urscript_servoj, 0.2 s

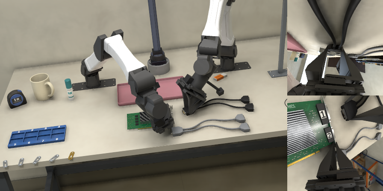R joints 26 54 56 63 60 30, 442 0 19, -12 50 -86, 7 86 50, 6. L joints 27 11 124 15 60 -41, 369 78 15, 17 -65 -75, 97 24 1, 39. Camera 1704 -108 916, -85 1 -52, 8 99 -10
servoj([0.4479, 0.9457, 0.9739, 1.0918, 1.0429, 0.5190]) # right
rq_move(236) # right
servoj([0.4647, 0.1849, 2.1664, 0.2579, 1.0455, -0.7165]) # left
rq_move(122) # left

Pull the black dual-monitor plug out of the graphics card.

servoj([0.4477, 0.9420, 0.9807, 1.0858, 1.0429, 0.5210]) # right
rq_move(255) # right
rq_move(156) # left
